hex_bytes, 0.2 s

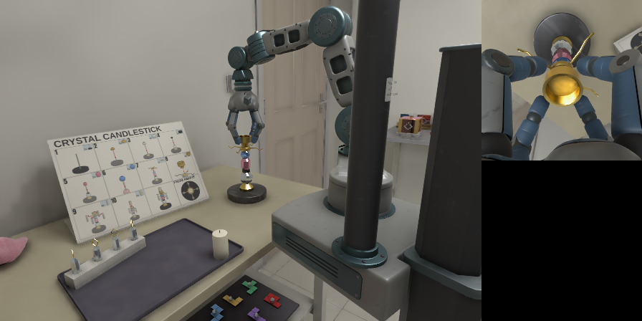R 6 201 984, 0 100 0, -79 0 62, 55, tips 0 -37 157, 37 0 157, 0 37 158, -37 0 157. Base. Camera 421, -1 28 96, 100 4 0

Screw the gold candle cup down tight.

7FA7F97FE8008032BDA84800800800800800800800800800800800800800800800
